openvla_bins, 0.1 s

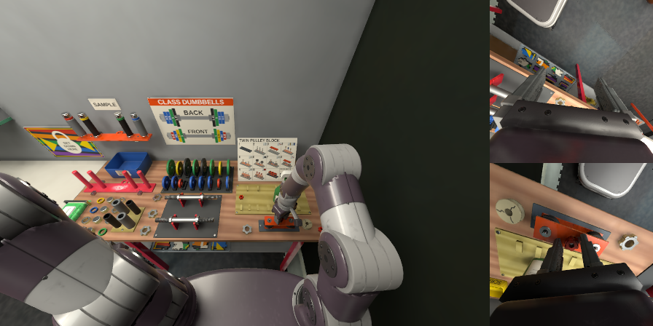R 165 256 751, 0 71 70, -86 36 -37, 35. L -402 352 544, 0 71 70, -91 30 -30, 94. Base. Camera 1535, 0 -71 -70

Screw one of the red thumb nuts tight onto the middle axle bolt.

128 128 128 128 98 99 96 128 128 128 128 128 128 255 128 128 128
